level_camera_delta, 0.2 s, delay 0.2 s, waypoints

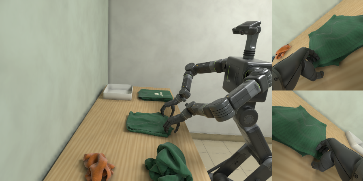R 278 651 1500, -11 99 -6, -99 -11 5, 44, tips 15 17 125, 21 76 126, 4 76 125, -13 77 122, -28 79 109. L 267 652 1249, -10 99 8, 99 11 -5, 44, tips 15 -17 125, 21 -76 125, 4 -76 125, -12 -77 121, -27 -79 109. Base. Camera 678, 1 29 96, 100 -5 0

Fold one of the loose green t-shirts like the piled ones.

R500501500500500500492t500508499i500495499m500498499r500493500l500493500 L500501500500500500492t501491498i500505499m500503499r500506500l500506500 B500500500
